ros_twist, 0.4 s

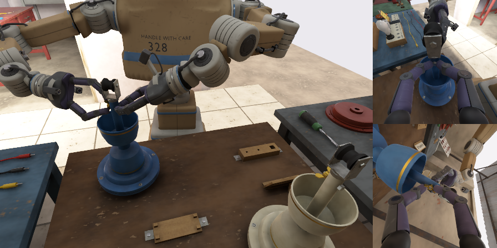R 435 -172 993, 23 96 -13, -40 22 89, 14, tips 0 -26 145, 0 4 145. L 449 -130 986, -16 -86 -49, -98 19 -1, 5, tips 0 10 146, 0 -11 146. Base. Camera 889 9 1263, -79 3 -61, 4 100 1

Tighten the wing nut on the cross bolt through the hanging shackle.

right_twist: {linear: {x: 0.014, y: -0.002, z: 0.001}, angular: {x: 0.34, y: 1.41, z: -0.18}}
right_gripper: {position: 0.000}
right_thumb: {thumb_x: 0.000, thumb_y: 0.010, thumb_z: 0.005}
right_index: {index_x: 0.000, index_y: -0.003, index_z: -0.002}
left_twist: {linear: {x: -0.001, y: 0.000, z: 0.001}, angular: {x: 0.00, y: 0.00, z: 0.00}}
left_gripper: {position: 0.000}
left_thumb: {thumb_x: 0.000, thumb_y: 0.000, thumb_z: 0.000}
left_index: {index_x: 0.000, index_y: 0.000, index_z: 0.000}
cmd_vel: {linear: {x: 0.000, y: 0.000}, angular: {z: 0.000}}
